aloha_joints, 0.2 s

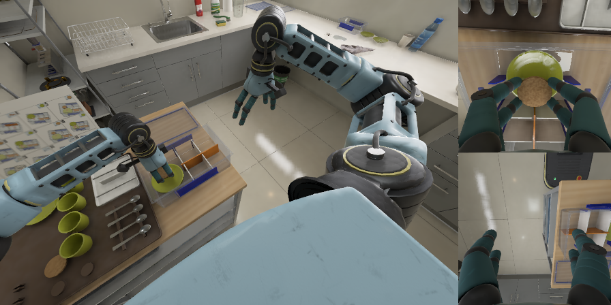R joints 62 75 -45 118 -88 109 130, 399 -332 230, 0 0 -100, 0 100 0, 112, tips 19 -66 131, 19 66 131, -19 66 131, -19 -66 131. L joints 77 20 -88 92 -102 88 75, 450 20 81, 0 0 -100, 100 5 0, 38, tips 19 27 130, 19 -27 131, -19 -27 131, -19 27 131. Torso joints 710. Base. Camera 113 -41 578, 46 -31 -83, -55 -83 0
[1.339, 0.347, -1.531, 1.613, -1.789, 1.539, 1.312, 0.34, 0.019, 0.027, 0.130, 0.019, -0.027, 0.131, -0.019, -0.027, 0.131, -0.019, 0.027, 0.131, 1.077, 1.310, -0.784, 2.059, -1.536, 1.898, 2.277, 1.00, 0.019, -0.066, 0.131, 0.019, 0.066, 0.131, -0.019, 0.066, 0.131, -0.019, -0.066, 0.131, 0.710, 0.000, 0.000, 0.000]

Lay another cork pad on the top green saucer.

[1.291, 0.340, -1.568, 1.586, -1.838, 1.481, 1.304, 0.21, 0.019, 0.021, 0.129, 0.019, -0.016, 0.128, -0.019, -0.016, 0.128, -0.019, 0.015, 0.128, 1.077, 1.310, -0.784, 2.060, -1.536, 1.898, 2.277, 1.00, 0.019, -0.066, 0.131, 0.019, 0.066, 0.131, -0.019, 0.066, 0.131, -0.019, -0.066, 0.131, 0.710, 0.000, 0.000, 0.000]
